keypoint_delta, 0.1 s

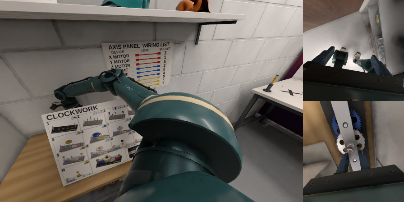R -419 465 445, 0 100 0, -38 0 93, 29. L -284 648 -115, -8 99 8, 18 -7 98, 110. Base. Head -72 34. Camera 1312, 0 57 82, 100 0 0

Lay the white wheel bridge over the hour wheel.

R500501500504500491496500509 B500500500 E501500
